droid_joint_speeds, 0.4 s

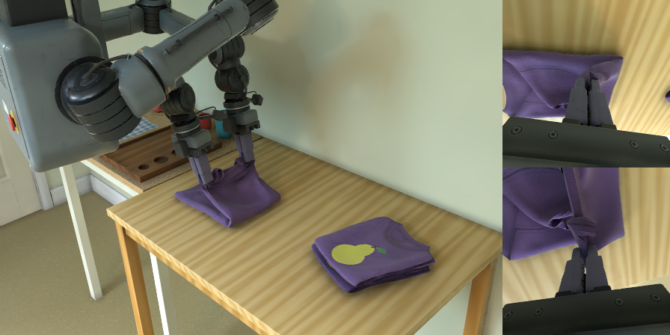R joints 112 -1 -116 128 -71 3 21, 300 -57 109, 14 -21 -97, 21 -95 24, 8. L joints 92 17 -101 100 -66 2 5, 443 -24 110, 0 -24 -97, 20 -95 23, 7. Torso joints 527. Base. Camera -208 -1153 777, 45 76 -47, 85 -53 -5

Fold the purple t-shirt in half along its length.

[-0.08, -0.43, -0.10, -0.30, 0.01, 0.07, 0.08, 0.92, -0.16, 0.35, -0.05, 0.23, 0.24, -0.19, -0.12, 0.95, 0.001, 0.000, 0.000, 0.000]
